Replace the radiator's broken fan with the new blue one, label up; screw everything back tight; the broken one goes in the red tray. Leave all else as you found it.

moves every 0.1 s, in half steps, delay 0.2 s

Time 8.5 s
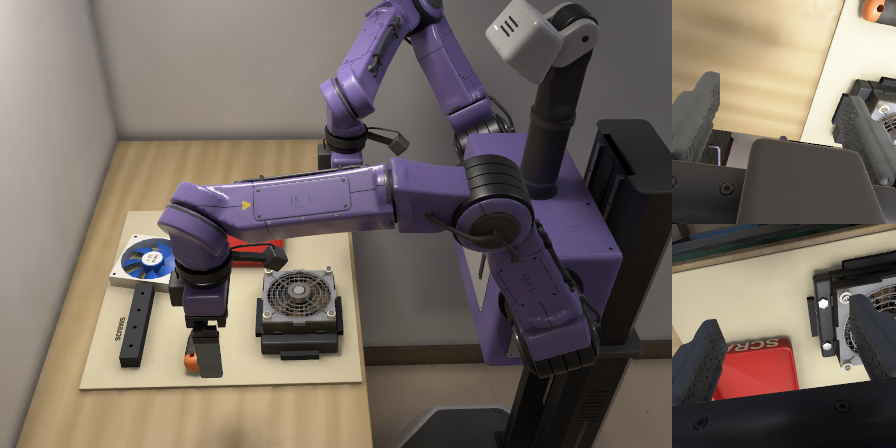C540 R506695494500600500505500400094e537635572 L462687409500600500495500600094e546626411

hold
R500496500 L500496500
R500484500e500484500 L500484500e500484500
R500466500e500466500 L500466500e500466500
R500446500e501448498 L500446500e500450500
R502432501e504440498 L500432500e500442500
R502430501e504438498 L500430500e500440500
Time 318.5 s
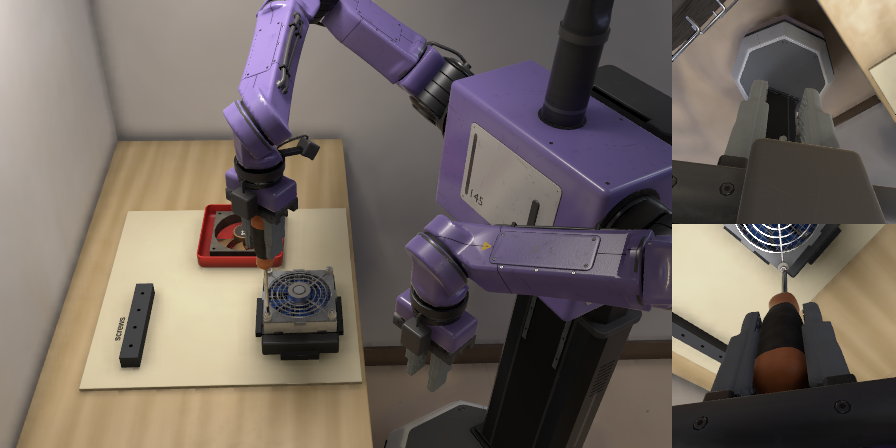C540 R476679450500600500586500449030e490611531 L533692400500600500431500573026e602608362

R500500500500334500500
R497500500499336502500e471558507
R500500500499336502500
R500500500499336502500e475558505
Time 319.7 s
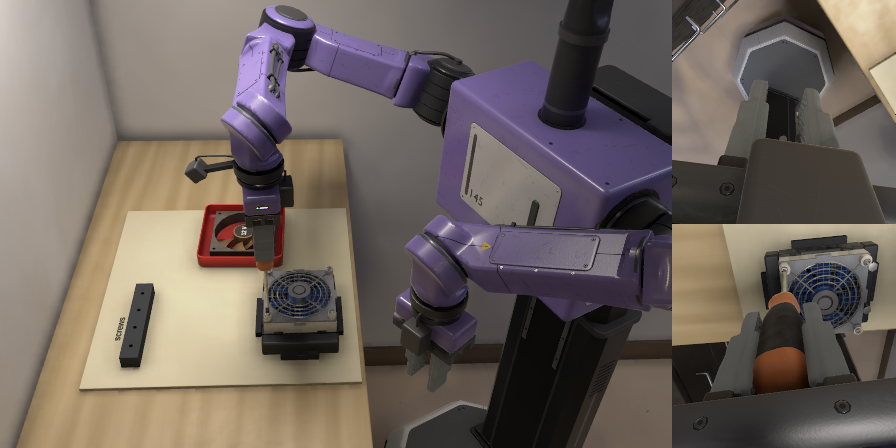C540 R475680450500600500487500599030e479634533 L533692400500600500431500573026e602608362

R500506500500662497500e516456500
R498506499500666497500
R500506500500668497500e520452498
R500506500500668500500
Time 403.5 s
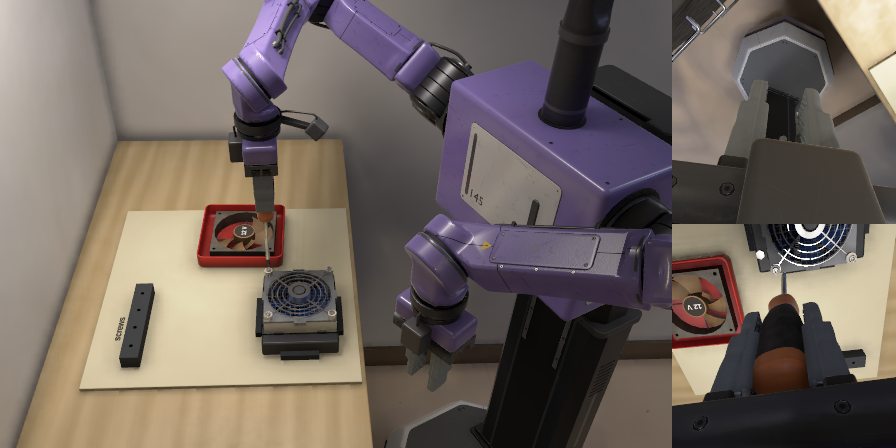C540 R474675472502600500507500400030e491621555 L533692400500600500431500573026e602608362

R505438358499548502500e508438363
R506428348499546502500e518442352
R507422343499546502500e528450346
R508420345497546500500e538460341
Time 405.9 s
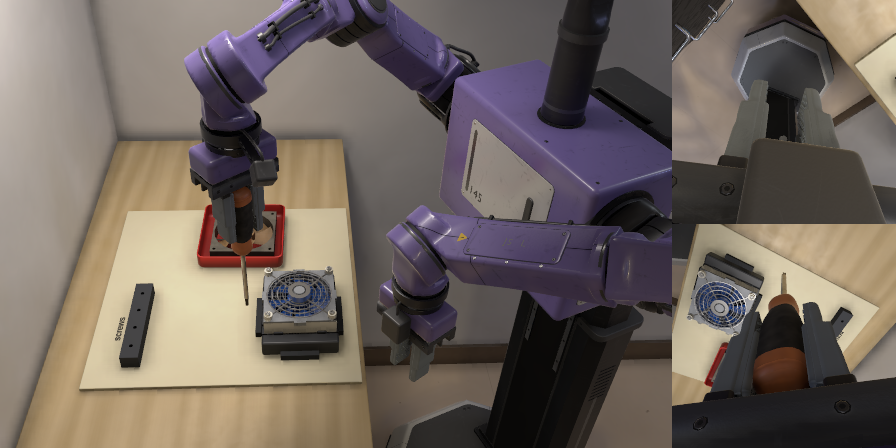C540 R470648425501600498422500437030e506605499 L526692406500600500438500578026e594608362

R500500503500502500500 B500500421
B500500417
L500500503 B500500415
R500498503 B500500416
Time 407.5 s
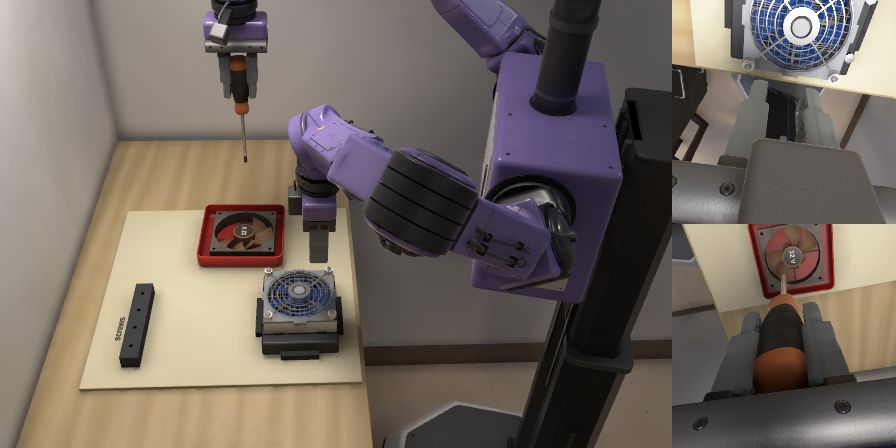C540 R462648509500600498400500495030e536605549 L496692461500600500496500600026e522607387

hold
hold
R500508500e500508500 L500508500e500508500
R500522500e500524500 L500524500e500524500
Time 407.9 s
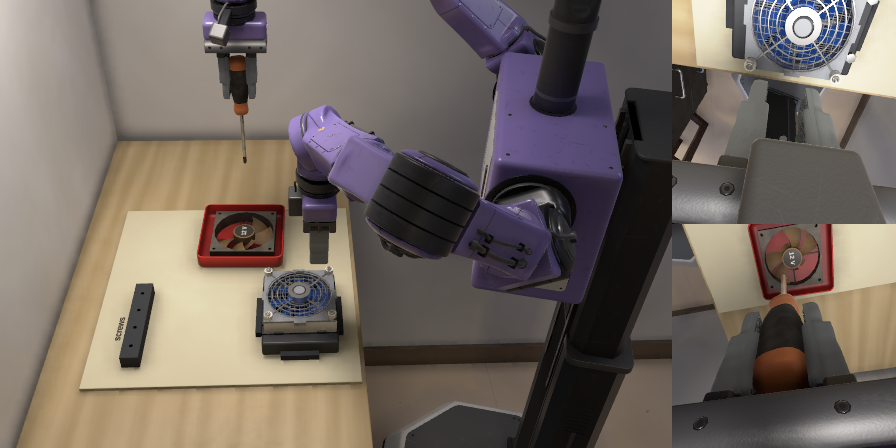C540 R462648509500600498400500495030e536605549 L496692460500600500496500600026e523607386

R500542500e500542500 L500542500e500542500
R500556500e500554500 L500556500e499554502
R500560500e500558500 L500560500e500558500
R500552500e500554500 L500552500e501554498
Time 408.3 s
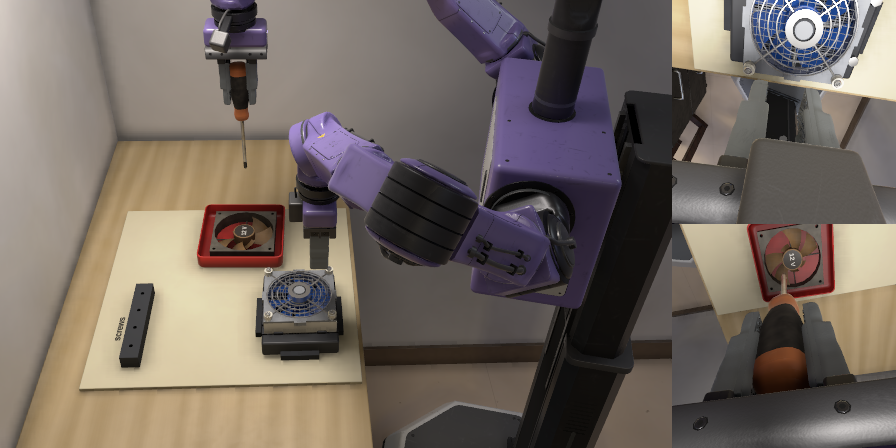C540 R462652509500600498400500495030e536608549 L496695460500600500496500600026e522610386

Re500538500 L500534500e501538498
hold
R503504500
hold
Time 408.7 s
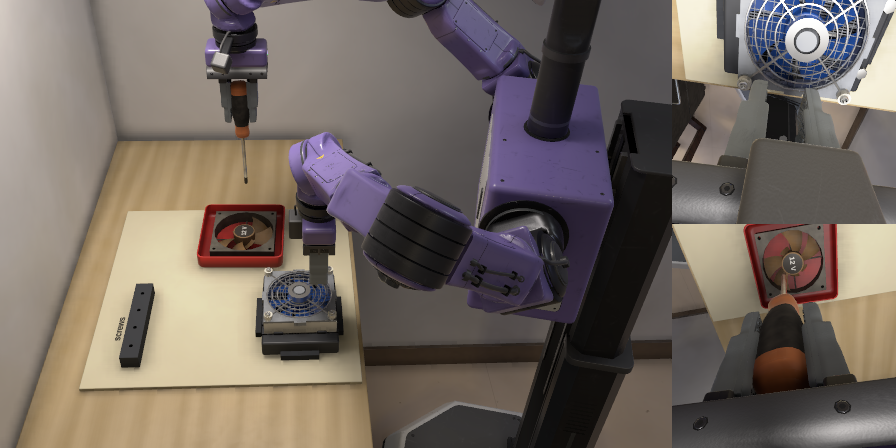C540 R462659509500600498400500495030e536616549 L496703460500600500496500600026e522618386

hold
hold
L499496502490510499500
L497490503480522499503
L493482505464538499500
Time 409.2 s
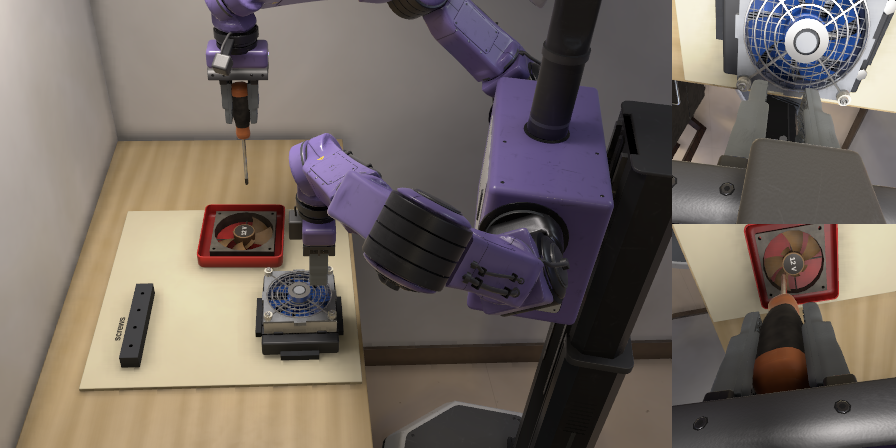C540 R462660509500600498400500495030e536617549 L496703460500600500496500600026e522619386

L491474508452550498503
L487468510443560496500e479462618
L484464513437566497500e483468625
L481462513437568497500e489474624
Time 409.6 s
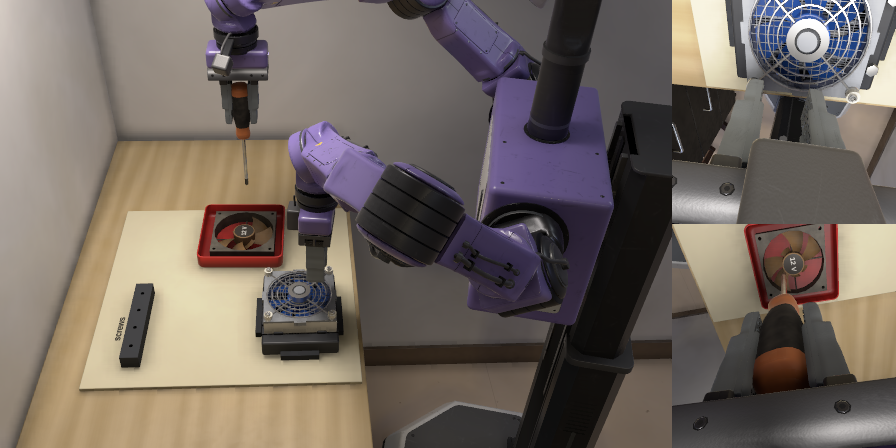C540 R462660509500600498400500495030e536617549 L495701461499599486511514598032e521615395

L481460513436570498505e497478621
L480458514434570497500e505482615
L479458516434570497500e509488607
L477458517434570497500e514494598
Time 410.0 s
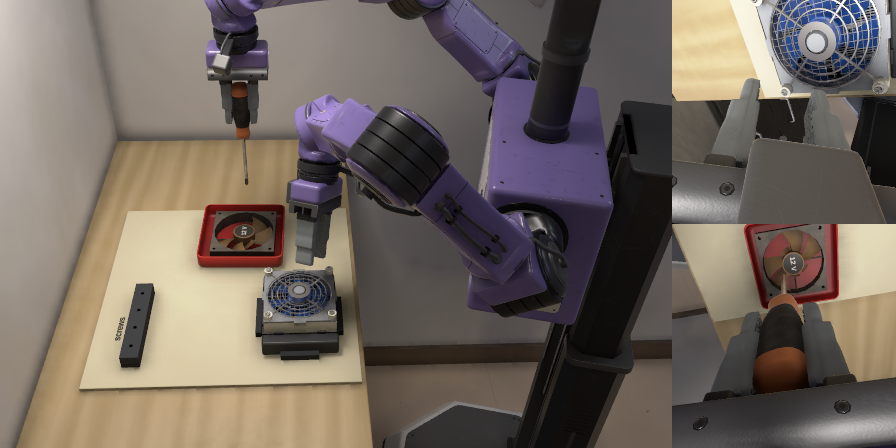C540 R462660509500600498400500495030e536617549 L492696462490589456544543579037e518610414

L476458519434568497505e516496587
L475456521436568498500e515498575
L473456522436568498500e514500564
L474456525436570498500e511502552
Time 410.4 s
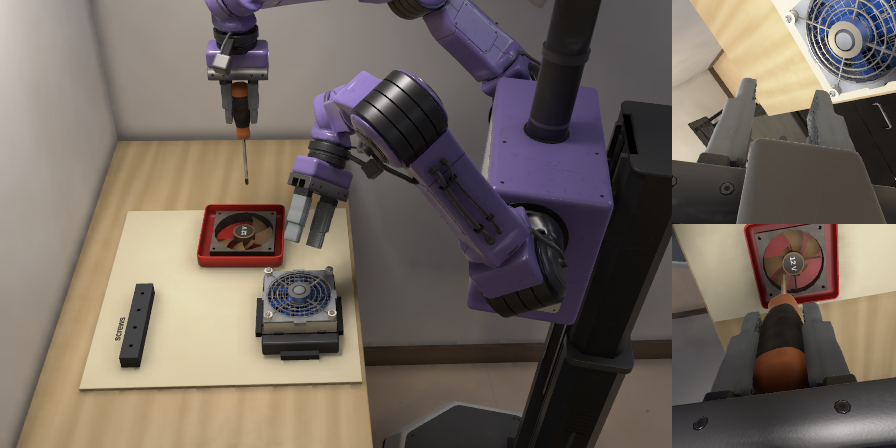C540 R462660509500600498400500495030e536617549 L489689465471571435567563539042e520609429

R500500500 L475456526434570497504e508504541
L475456529434570497500e502506525
L474456531434570497503e494508513
L476456532436570498500e496504505
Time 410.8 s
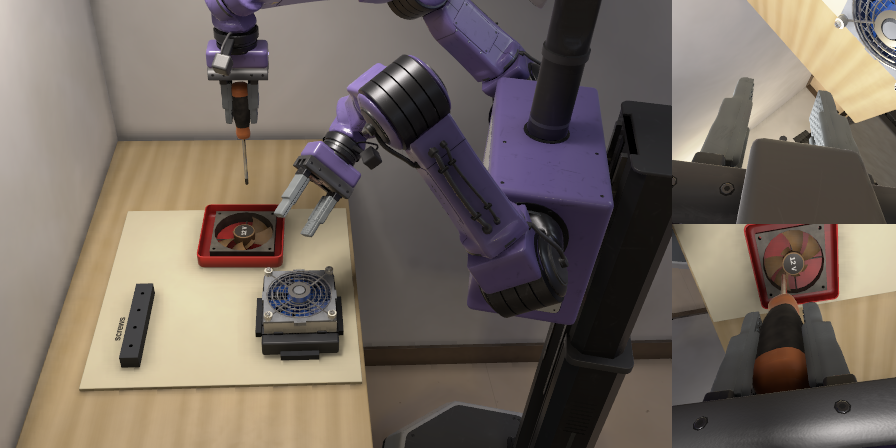C540 R462660509500600498400500495030e536617549 L485683469447548430573567490046e522609438

L476458535436570498500e495502493
L477458536436568498500e494500482
L479460537436568498505e492500469
L479460540436568498500e486502454
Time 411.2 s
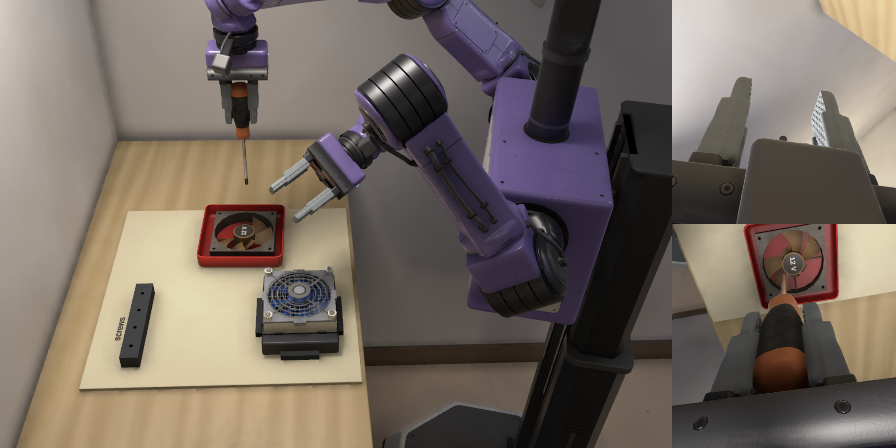C540 R462660509500600498400500495030e536617549 L481676473423526442562554443049e521609439

L481462541436570498500e472512437
L480464554436570498500
L483468570440566499500
L483476598455548501500e433566474
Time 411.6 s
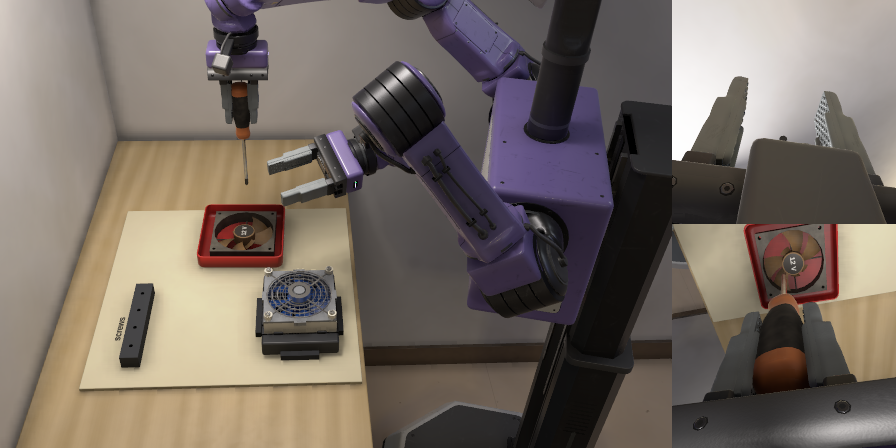C540 R462660509500600498400500495030e536617549 L477670479406512467535528411054e519610434

L480484622473530501503e452560535
L476492637486514501500e467552577
L470496632e476548587
L455500596e475548557
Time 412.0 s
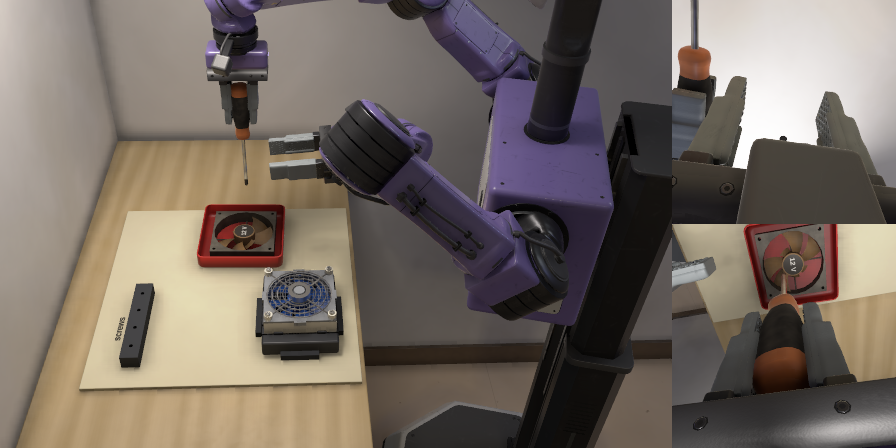C540 R462660508500600498400500495030e536617549 L475666491401507493508502400057e510618427

L440500552e472546521
L433502517e472540492
L436500501e476532482
L456502499
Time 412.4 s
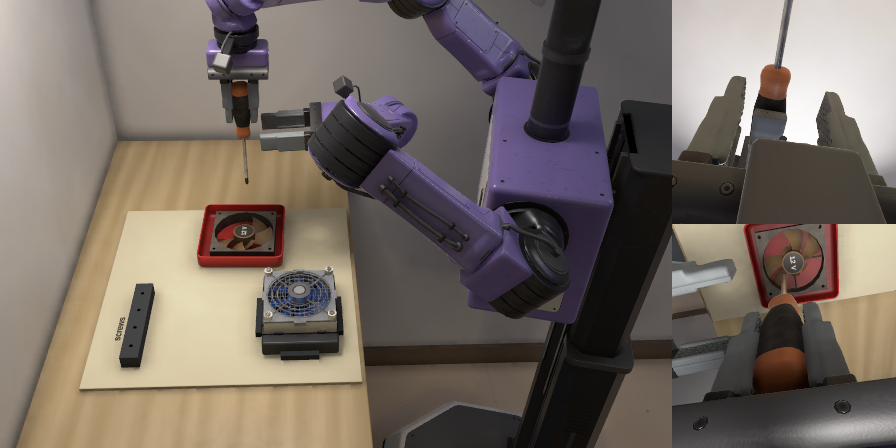C540 R462660509500600498400499495030e536617549 L469665509400506495505499400057e506625438

L476500501
hold
hold
hold
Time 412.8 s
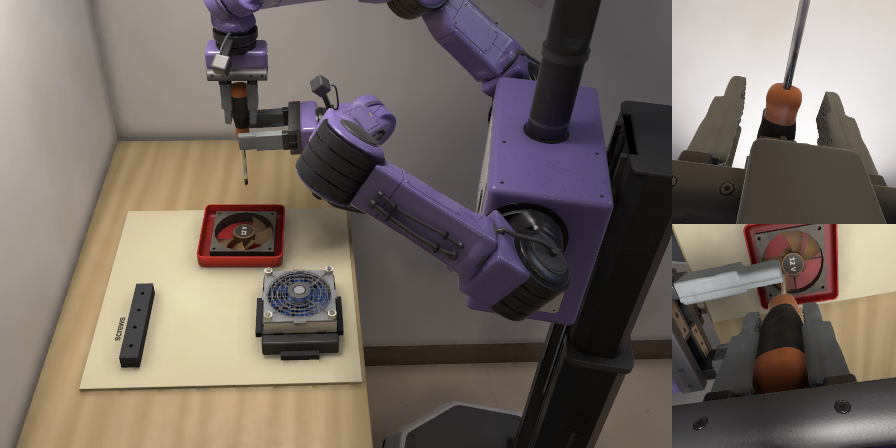C540 R462660509500600498400500495030e536617549 L461665509400507495505499400057e503629435

hold
L500500500500500500460
L500500500500500500460
L502500501500500500460
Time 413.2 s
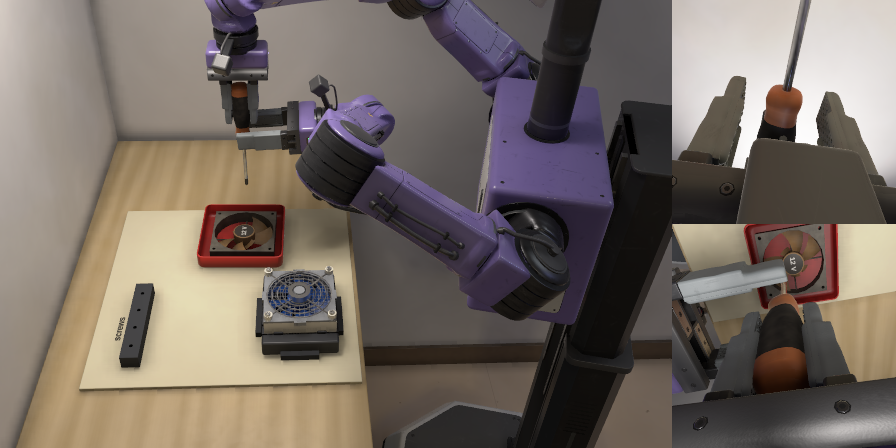C540 R462660509500600498400500495030e536617549 L460665509400507495505499400057e503629435

L500500500500500500473
hold
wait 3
R500498500500500500532
hold
